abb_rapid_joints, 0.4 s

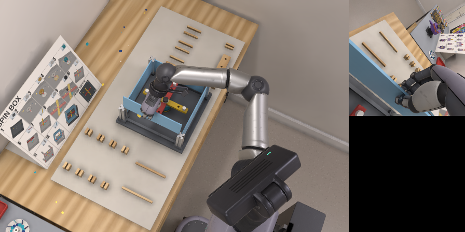R joints 118 74 62 96 -59 -71 -68, 466 -278 215, 8 -16 -98, 15 98 -14, 0, tips 12 33 105, 18 43 101, 3 46 106, -8 34 55. Torso joints 801. Base. Camera 194 304 1608, 13 -40 -91, -90 -43 6
MoveAbsJ [118.4,73.8,61.6,96.4,-58.9,-70.6,-67.5], vmax, fine, tool0;
g_MoveTo 0.0;
Set_thumb [11.8,32.9,104.7];
Set_index [18.5,43.3,101.5];
Set_middle [3.2,46.4,105.7];
Set_ring [-8.3,33.7,55.0];
Set_torso [801.3];
Set_base [0.0,0.0,0.0];

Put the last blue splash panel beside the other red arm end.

MoveAbsJ [117.7,74.3,61.0,97.2,-59.4,-69.3,-67.8], vmax, fine, tool0;
Set_thumb [12.2,49.1,98.5];
Set_index [17.1,34.7,97.0];
Set_middle [3.2,42.0,103.1];
Set_ring [-7.6,33.6,55.5];
Set_base [-0.2,-0.2,0.0];
